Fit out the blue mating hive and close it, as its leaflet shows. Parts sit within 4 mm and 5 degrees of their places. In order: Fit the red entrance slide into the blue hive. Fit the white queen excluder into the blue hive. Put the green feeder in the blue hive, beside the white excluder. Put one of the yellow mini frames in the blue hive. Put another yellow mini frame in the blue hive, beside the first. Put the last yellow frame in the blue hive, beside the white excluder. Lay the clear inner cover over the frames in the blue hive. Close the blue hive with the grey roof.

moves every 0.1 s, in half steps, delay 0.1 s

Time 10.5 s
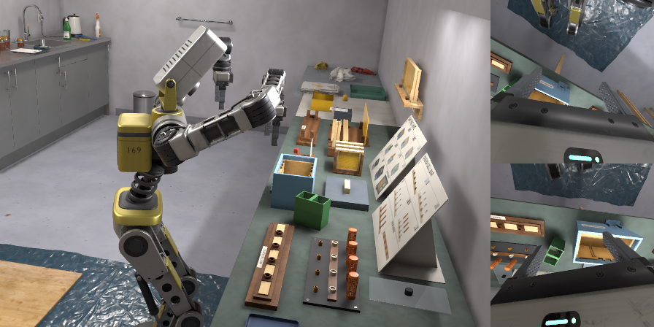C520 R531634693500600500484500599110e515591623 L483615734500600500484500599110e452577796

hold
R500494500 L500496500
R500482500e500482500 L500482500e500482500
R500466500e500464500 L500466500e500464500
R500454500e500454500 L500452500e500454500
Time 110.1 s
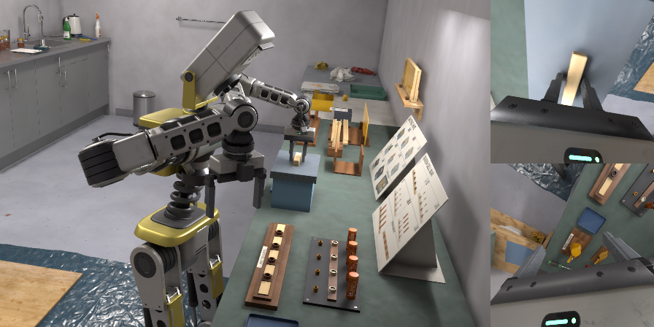C520 R500622516500600500585500552110e435590496 L560663724500600500402500519036e490593736

L500488500
L500466500
L495442496502500501517e489498498
L488422487
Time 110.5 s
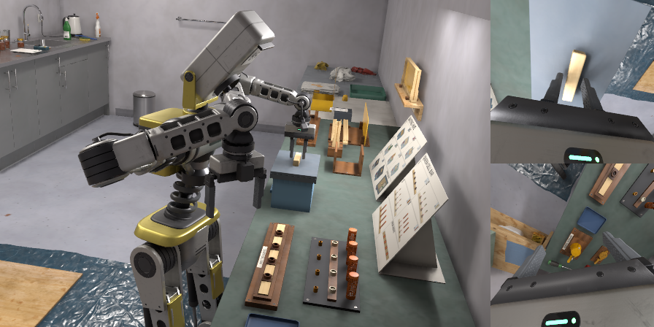C520 R500622516500600500585500552110e435590496 L559654723500600501402500520052e489592736

L479414476500500500540
L473416471
L471430472499500502511
L480452480
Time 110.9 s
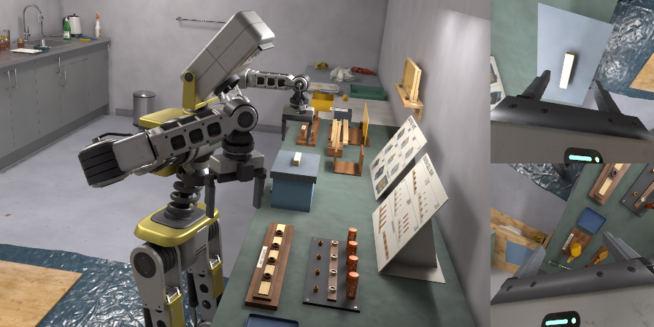C520 R500622516500600500585500552110e435590496 L555639718500600501402500519090e485589734

R500500500 L489474488
L495490496
hold
L500500500
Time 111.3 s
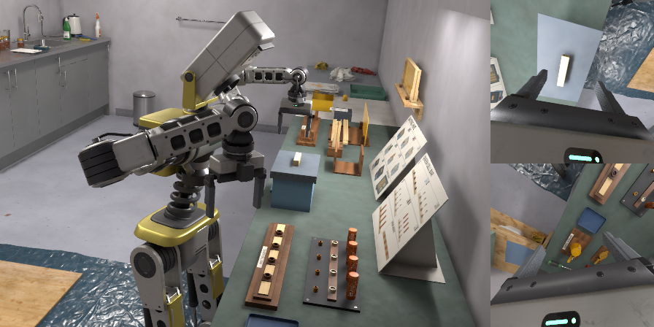C520 R500622516500600500585500552110e435590496 L553635716500600501402500520090e484589734

hold
hold
hold
hold
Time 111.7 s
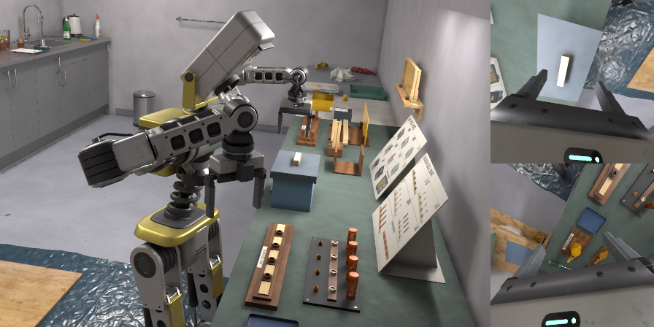C520 R500622516500600500585500552110e435590496 L553635716500600500402499519090e484589734

hold
hold
hold
hold
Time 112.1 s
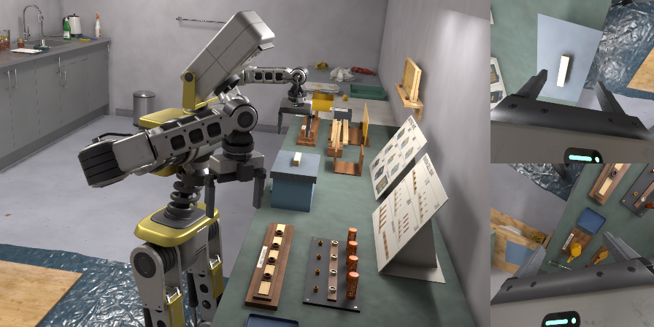C520 R500622516500600500585500552110e435590496 L553635716500600500402499519090e484588734

done
